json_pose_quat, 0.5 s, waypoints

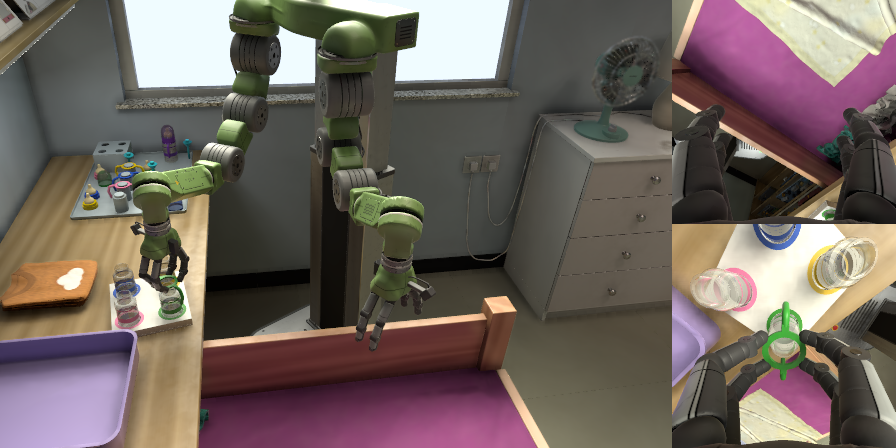R 532 76 123, 0 0 -100, -93 -36 0, 33, tips 19 -24 146, 18 24 146, -18 25 147, -18 -24 146. L 253 569 194, 0 0 -100, 99 13 0, 126, tips 18 74 147, 18 -74 147, -18 -74 147, -18 74 147. Base. Camera 889 1141 977, -54 -64 -54, -78 63 3
{"right": {"position": [0.532, 0.076, 0.123], "rotation": [0.001, 0.824, -0.566, 0.002], "gripper": 0.033, "thumb": [0.019, -0.024, 0.146], "index": [0.018, 0.024, 0.146], "middle": [-0.018, 0.025, 0.147], "ring": [-0.018, -0.024, 0.146]}, "left": {"position": [0.253, 0.569, 0.194], "rotation": [0.001, -0.660, -0.752, 0.000], "gripper": 0.126, "thumb": [0.018, 0.074, 0.147], "index": [0.018, -0.074, 0.147], "middle": [-0.018, -0.074, 0.147], "ring": [-0.018, 0.074, 0.147]}, "base": [0.000, 0.000, 0.000]}

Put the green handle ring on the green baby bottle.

{"right": {"position": [0.532, 0.076, 0.109], "gripper": 0.018, "thumb": [0.019, -0.015, 0.144], "index": [0.020, 0.011, 0.142], "middle": [-0.016, 0.012, 0.143], "ring": [-0.016, -0.012, 0.143]}}
